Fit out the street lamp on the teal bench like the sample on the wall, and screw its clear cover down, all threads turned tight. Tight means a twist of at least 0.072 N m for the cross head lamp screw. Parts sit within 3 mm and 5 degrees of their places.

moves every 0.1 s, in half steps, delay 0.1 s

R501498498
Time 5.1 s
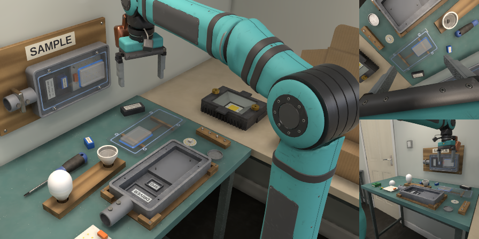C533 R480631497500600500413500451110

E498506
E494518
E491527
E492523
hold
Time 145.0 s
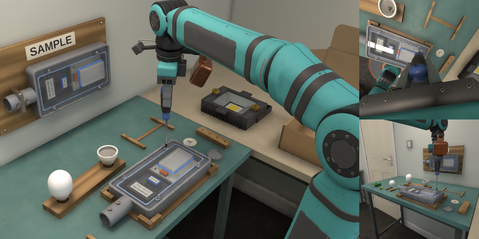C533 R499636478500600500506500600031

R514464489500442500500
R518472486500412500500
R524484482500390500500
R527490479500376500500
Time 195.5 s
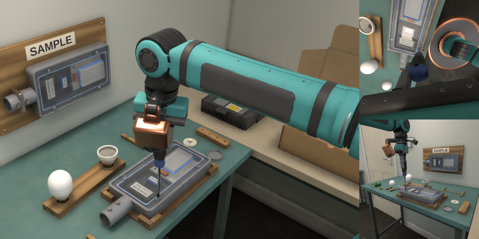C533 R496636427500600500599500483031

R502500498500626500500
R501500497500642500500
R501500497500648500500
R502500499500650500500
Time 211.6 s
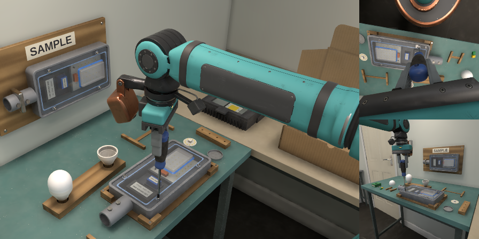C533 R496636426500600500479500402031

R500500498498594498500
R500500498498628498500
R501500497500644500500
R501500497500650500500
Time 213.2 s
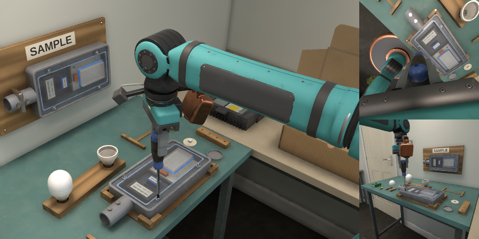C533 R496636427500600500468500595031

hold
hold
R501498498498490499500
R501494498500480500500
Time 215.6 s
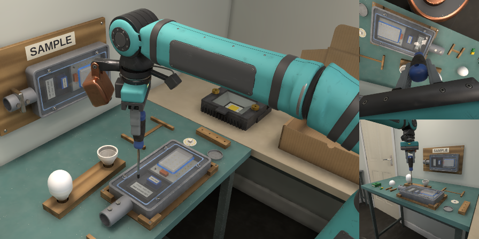C533 R482630438500600500501500400031

R478498518500358500500
R478498517500358500500
R476498518500358500500
R476498518500360500500
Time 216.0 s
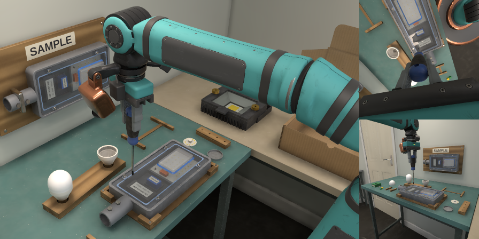C533 R478630441500600500577500436031

R476496518500362500500
R479496518500370500500
R485498514500392500500
R488498508500420500500
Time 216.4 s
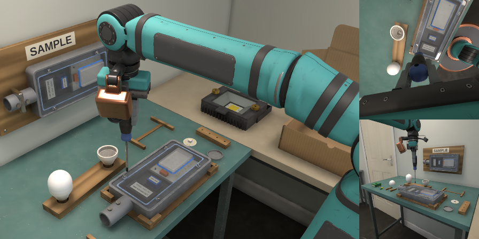C533 R474630444500600500600500505031

R493498505500452500500
hold
hold
hold
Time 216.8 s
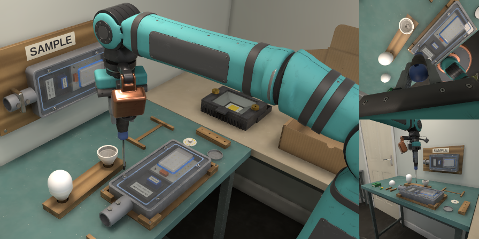C533 R472630445500600500595500532031

hold
hold
R503498497500528500500
R503500497500552500500
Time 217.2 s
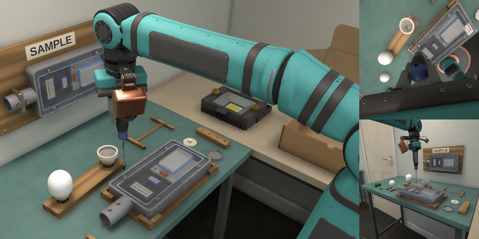C533 R473630445500600500595500530031

R503508497500552500500
R502516498
R502522498
R502524498
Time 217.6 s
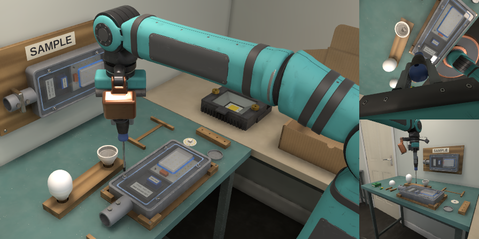C533 R473632445500600500600500509031

R502520498
R502514498500504500500
R500508500500522500500
R502502498500548500500
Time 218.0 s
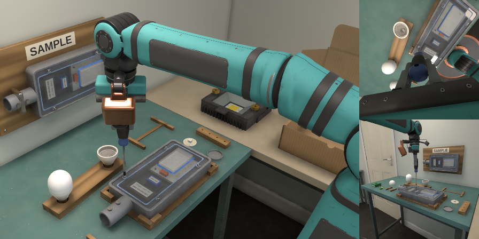C533 R473635445500600500600500505031

R502502498500584500500
R502502498500614500500
R502500498500634500500
R502500499500644500500
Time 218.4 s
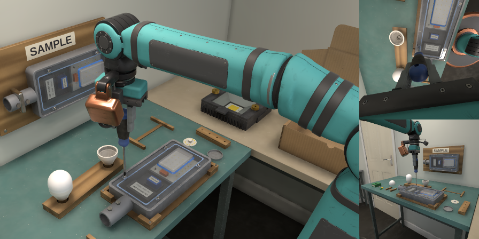C533 R473636445500600500593500462031

R502500499500646500500
R502500499500648500500
R501500498500648500500
R502500496500648500500
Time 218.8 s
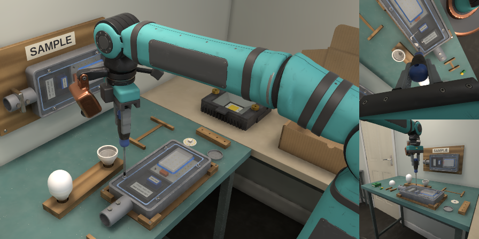C533 R473636445500600500538500408031

R501500496500648500500
R502500498500650500500
R502500498500652500500
R501500497500650500500
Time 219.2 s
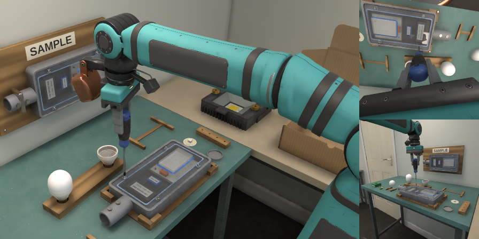C533 R473636445500600500450500413031

R501500497500650500500
R501500499500648500500
R501500498500648500500
R501500498500648500500
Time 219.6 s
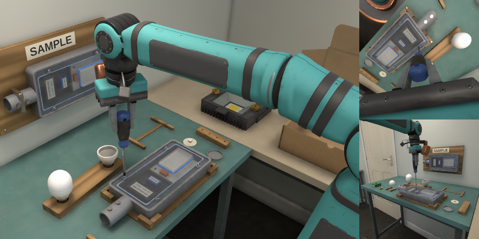C533 R473636445500600500406500466031

R500500498500648500500
R500500498500648500500
R502500498500646500500
R502500499500646500500
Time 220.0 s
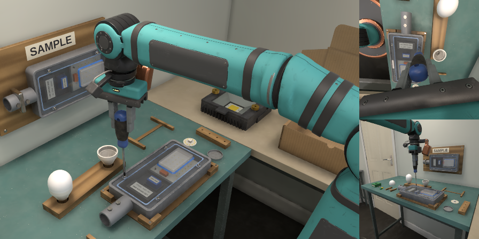C533 R473636445500600500415500553031

R502500499500646500500
R501500499499648501500
R501500498500648500500
R501500498500648500500
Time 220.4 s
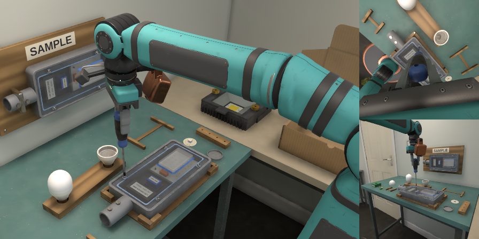C533 R473636445500600500479500598031

R500500498500640500500
R502496498498586500500
R502494500498516500500
R502492499498444501500
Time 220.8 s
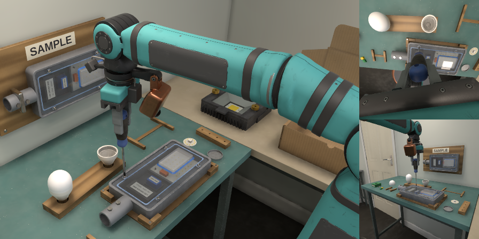C533 R473636445500600500534500594031

R501492497500396500500
R501494498500368500500
R502496498500358500500
R502498498500354500500
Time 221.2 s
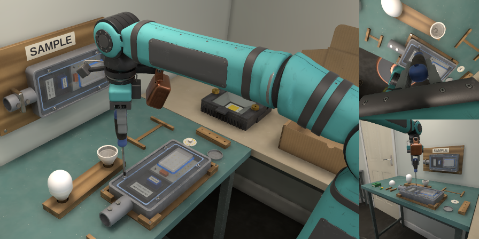C533 R473635445500600500481500598031

R501498498499352502500
R501498498501352503500
R501496498502352501500
R502496499501352502500
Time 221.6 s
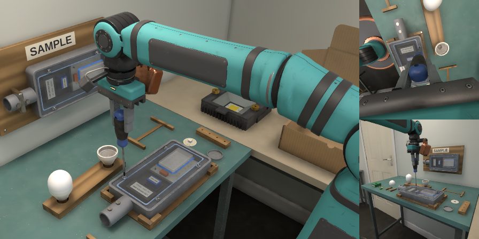C533 R473635445500600499416500555031

R502496499500350500500
R502498499500350500500
R502498498500350500500
R502498498500352502500
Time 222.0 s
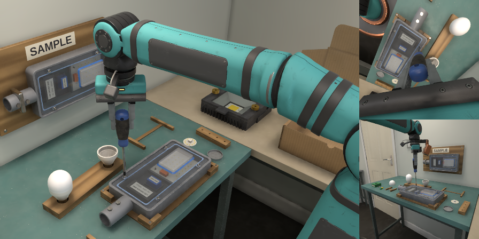C533 R473635445501600500406500467031

R503498499499352502500
R503498499500352500500
R501498499500350500500
R502496499500350500500
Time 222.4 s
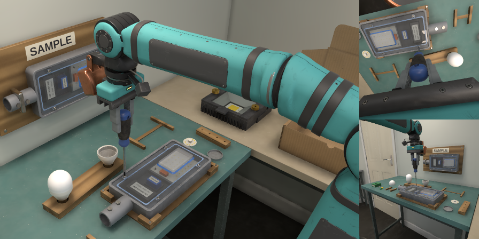C533 R473635445500600500450500414031

R502496499500350500500
R502496500500350500500
R502498498500350500500
R502498498500350500500
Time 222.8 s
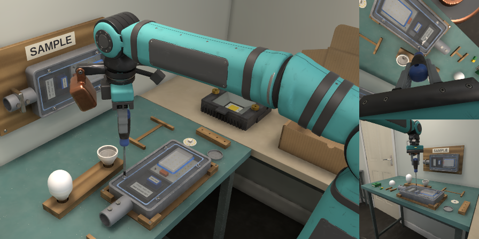C533 R473635445500600500539500408031

R503498499500352500500
R503500499498352499500
R501504499499354499500
R502506499499384498500
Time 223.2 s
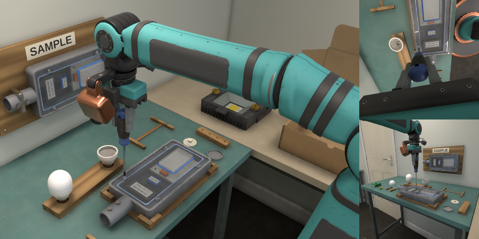C533 R473635445500600500589500455031

R502504499500426500500
hold
hold
hold
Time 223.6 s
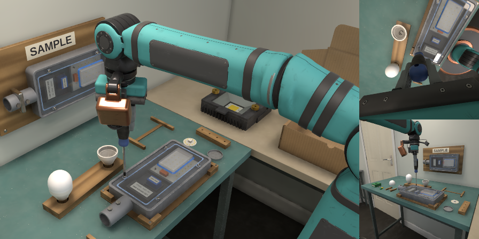C533 R473636445500600500600500495031

hold
R500500498500524500500
R500500498500552500500
R502500498500590500500
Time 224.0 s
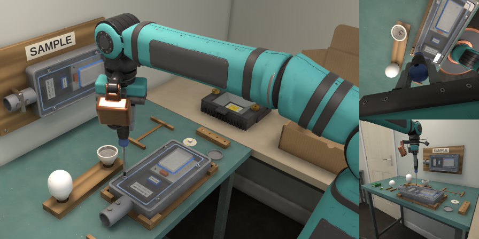C533 R473636445500600500599500487031

R502500498500618500500
R501500498500638500500
R501500497500646500500
R502500499500648500500
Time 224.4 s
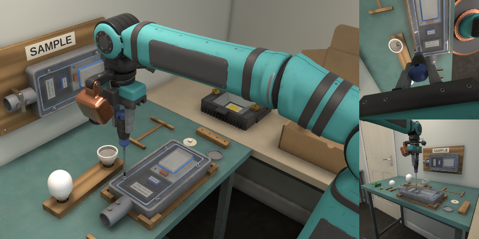C533 R473636445500600500576500435031

R501500499500650500500
R501500498500650500500
R501500498500650500500
R502500498500650500500
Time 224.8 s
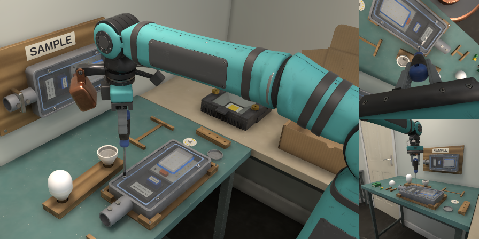C533 R473636445500600500505500400031

R502500498500650500500
R501500498500650500500
R501500497500650500500
R500500497502650499500
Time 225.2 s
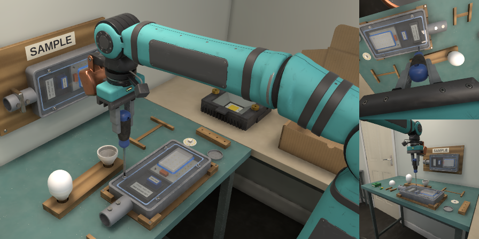C533 R473636445500600500424500435031

R501500498500650500500
R501500498500650500500
R501500498500650500500
R500500498500650500500
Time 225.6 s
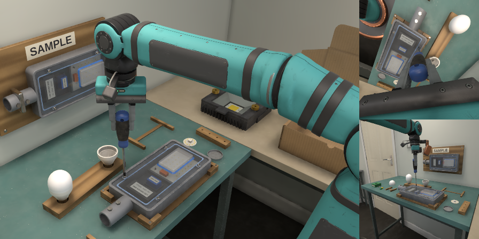C533 R473636445500600500401500512031

R502500498500648500500
R501500497500648500500
R502500499500648500500
R501500499500650500500
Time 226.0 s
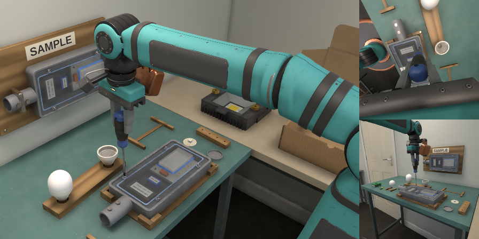C533 R473636445500600500432500574031

R501500498500650500500
R501500498500650500500
R502500499500644500500
R502498500498594500500
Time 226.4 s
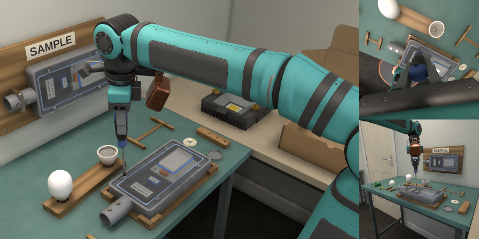C533 R473636445500600500507499600031

R502494500498526500500
R502492499498452501500
R501492497500400500500
R501494498500370500500
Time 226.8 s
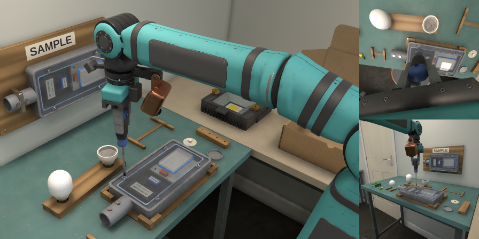C533 R473635445500600499512500599031

R502496498500356500500
R500496498500352500500
R501496498501352502500
R501496498501352503500
